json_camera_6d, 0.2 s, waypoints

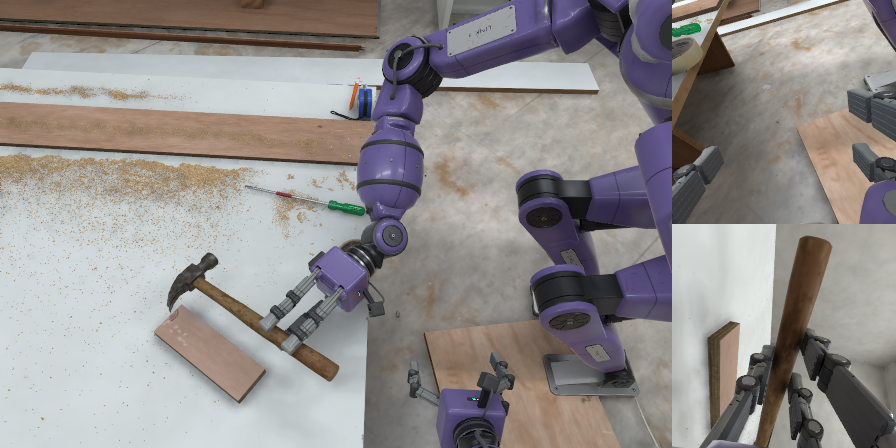R -85 181 819, -70 62 -36, -6 -55 -83, 23. L 210 259 902, 2 -34 94, 100 5 0, 128. Camera 1194, 1 -59 -81
{"right": {"position": [-0.085, 0.181, 0.819], "rotation": [0.715, 0.559, -0.419, -0.061, -0.548, -0.834], "gripper": 0.023}, "left": {"position": [0.210, 0.259, 0.902], "rotation": [0.050, -0.939, -0.339, 0.999, 0.054, -0.002], "gripper": 0.128}}

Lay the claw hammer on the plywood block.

{"right": {"position": [-0.104, 0.219, 0.801], "rotation": [0.704, 0.585, -0.404, -0.053, -0.523, -0.850], "gripper": 0.000}, "left": {"position": [0.210, 0.259, 0.902], "rotation": [0.051, -0.939, -0.340, 0.999, 0.055, -0.002], "gripper": 0.128}}
